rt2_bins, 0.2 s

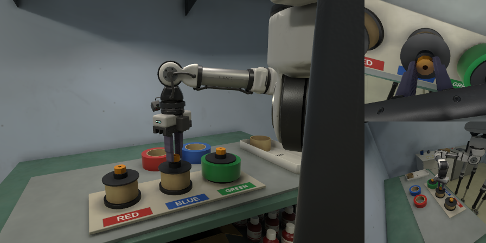R 648 13 916, 0 0 -100, 44 -90 0, 27. Base. Camera 87 255 1140, 88 -42 -21, -44 -90 -4

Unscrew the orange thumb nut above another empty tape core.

0 128 128 128 127 127 173 255 128 128 128
